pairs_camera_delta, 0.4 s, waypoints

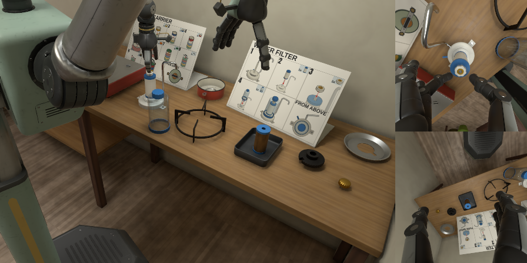R 111 -196 798, -4 80 60, -63 -49 60, 126, tips 0 -75 145, 23 74 147, 0 74 147, -23 74 147. L -199 -270 1328, -3 79 61, 4 61 -79, 31, tips 0 25 144, 23 -84 142, 0 -24 146, -23 -82 144. Base. Camera 1550, 4 -80 -60

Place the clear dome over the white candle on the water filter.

R: position x=+0 y=+0 z=+0 rotation rx=+0.1 ry=+0.0 rz=+0.0 | L: position x=+16 y=+13 z=-55 rotation rx=+1.3 ry=-32.5 rz=-24.6 grip=+29 thumb thumb_x=+0 thumb_y=+15 thumb_z=+0 index index_x=+0 index_y=-17 index_z=-12 middle middle_x=+0 middle_y=-13 middle_z=+0 ring ring_x=+0 ring_y=-16 ring_z=-11 | base forward=+0 left=+0 turn_left=+0.0
